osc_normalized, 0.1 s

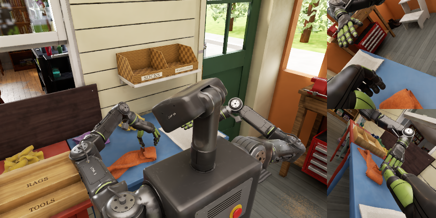R 369 -322 902, 14 32 -94, 42 84 35, 30, tips 55 104 74, 27 143 96, 4 154 102, -18 145 98, -40 123 86. L 485 -91 878, -3 -8 -100, 45 89 -8, 44, tips 15 -17 124, 21 -76 125, 4 -77 125, -13 -77 121, -27 -79 110. Base. Camera -309 326 1536, 75 -48 -46, -54 -84 -2

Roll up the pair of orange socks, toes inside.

[0.000, 0.000, 0.000, 0.000, 0.000, 0.000, 0.39, 0.000, 0.000, 0.000, 0.000, 0.000, 0.000, 0.000, 0.000, 0.000, 0.000, 0.000, 0.000, 0.000, 0.000, 0.000, -0.002, -0.010, -0.004, 0.014, -0.009, 0.000, 0.08, 0.000, 0.000, 0.000, 0.000, 0.000, 0.000, 0.000, 0.000, 0.000, 0.000, 0.000, 0.000, 0.000, 0.000, 0.000, 0.000, 0.000, 0.000]
